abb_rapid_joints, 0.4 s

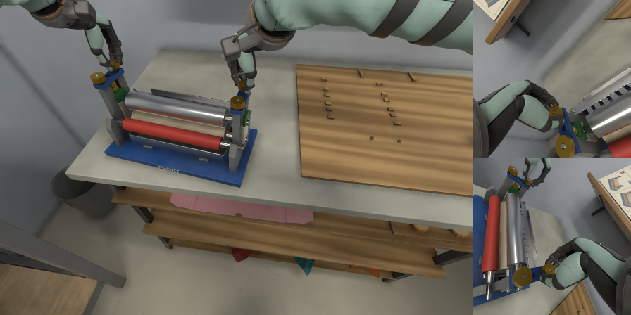R joints 117 50 -72 99 102 -87 77, 583 -11 176, 4 -4 -100, 90 44 2, 16, tips 13 25 104, 17 53 105, 3 54 106. L joints 100 71 -59 89 103 -90 65, 660 253 175, 1 0 -100, -100 8 -1, 17, tips 13 -25 104, 18 -54 105, 3 -55 105. Torso joints 126. Base. Head 0 34. Camera 233 1 401, 62 0 -78, 0 -100 0
T_ROB_R: MoveAbsJ [117.2,50.2,-72.3,98.7,101.7,-86.8,77.2], vmax, fine, tool0;
T_ROB_R: g_MoveTo 16.5;
T_ROB_R: Set_thumb [13.1,24.6,104.1];
T_ROB_R: Set_index [17.3,53.2,105.3];
T_ROB_R: Set_middle [2.9,54.1,105.5];
T_ROB_L: MoveAbsJ [100.1,71.2,-58.8,89.1,102.7,-90.0,64.8], vmax, fine, tool0;
T_ROB_L: g_MoveTo 17.2;
T_ROB_L: Set_thumb [13.4,-24.6,104.2];
T_ROB_L: Set_index [17.8,-53.9,105.4];
T_ROB_L: Set_middle [3.1,-54.8,104.8];
Set_torso [125.5];
Set_base [0.0,0.0,0.0];
Set_head [0.0,34.4];

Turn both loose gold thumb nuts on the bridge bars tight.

T_ROB_R: MoveAbsJ [133.8,38.3,-91.7,88.9,117.3,-108.8,131.6], vmax, fine, tool0;
T_ROB_R: g_MoveTo 1.7;
T_ROB_R: Set_thumb [13.4,34.4,101.2];
T_ROB_R: Set_index [16.8,45.3,103.0];
T_ROB_R: Set_middle [3.4,48.7,104.0];
T_ROB_L: MoveAbsJ [93.7,66.0,-46.2,71.1,129.0,-93.2,4.5], vmax, fine, tool0;
T_ROB_L: g_MoveTo 2.7;
T_ROB_L: Set_thumb [13.4,-37.3,100.3];
T_ROB_L: Set_index [17.0,-45.6,103.3];
T_ROB_L: Set_middle [3.3,-51.3,103.2];
Set_base [-0.1,0.1,0.0];
